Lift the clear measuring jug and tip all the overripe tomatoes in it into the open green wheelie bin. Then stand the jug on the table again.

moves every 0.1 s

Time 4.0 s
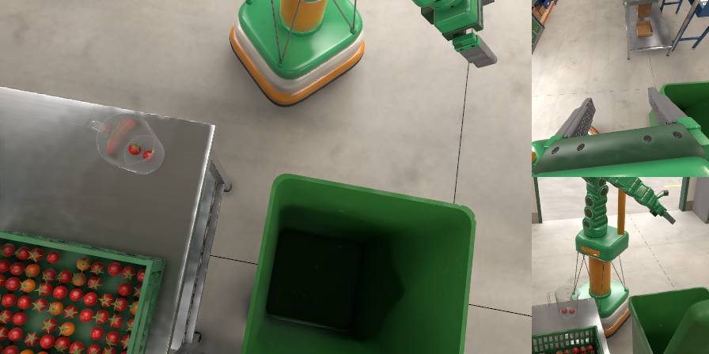C580 R587649335572569492492497400094e504583396

hold
R494501500500502501500
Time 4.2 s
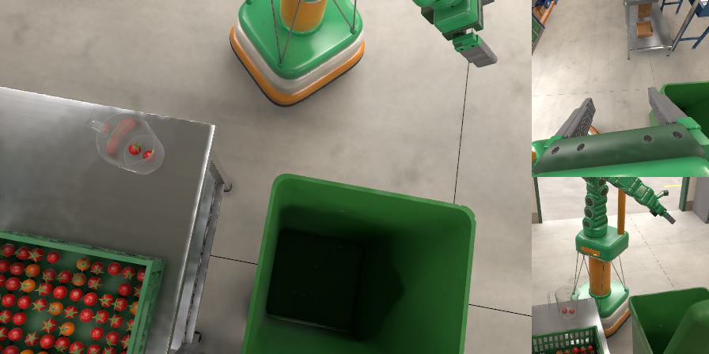C580 R587649335572569492492497400094e504583396

R486504500501504502495
R474507500501508503500
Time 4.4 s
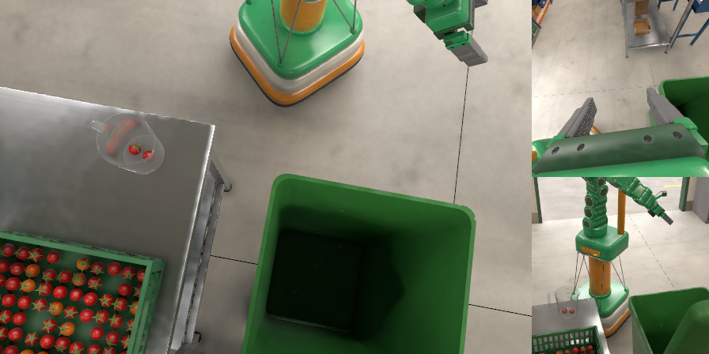C580 R583650335571570490488498401089e503583398

R463511500502512504496
R454514502503514505500
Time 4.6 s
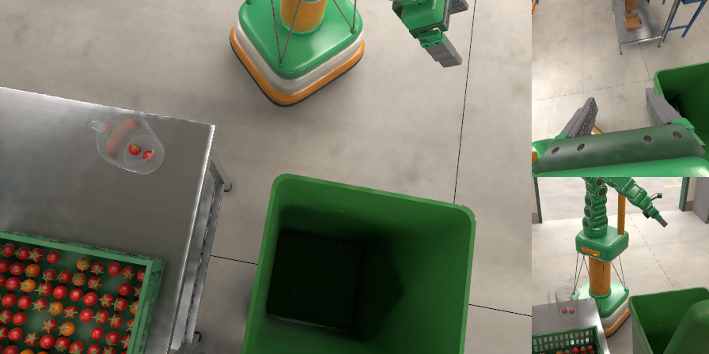C580 R577652334568572485481498402085e500582402

R449515502503516505496
R446514501502517505500
